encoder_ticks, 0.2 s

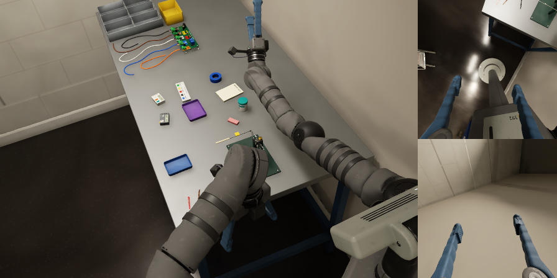R joints 74 21 43 23 -17 43 52, 760 -745 432, 44 -69 57, -47 36 81, 124. L joints 122 21 -79 109 -97 123 -151, 340 17 379, 0 0 -100, -38 -92 0, 124. Camera 66 438 1288, 43 -51 -75, -83 -55 -10
2890,2287,2542,2310,1856,2537,2643,124,3434,2288,1144,3290,945,3449,327,124

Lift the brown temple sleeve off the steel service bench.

2883,2351,2344,2310,1741,2514,2576,124,3434,2287,1144,3289,945,3449,327,124
